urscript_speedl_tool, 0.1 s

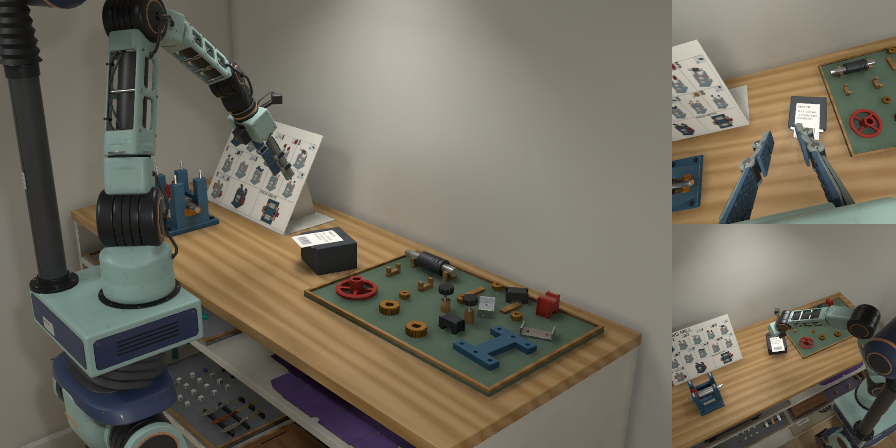R -142 570 1857, 38 85 36, 67 1 -74, 39. Base. Camera 830, 0 36 93, 100 1 0

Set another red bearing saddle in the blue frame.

speedl(in_tool([0.053, 0.271, 0.032, 0.03, 0.08, -0.06]), a=5)
rq_move(183)
set_base([0.000, 0.000, 0.00])
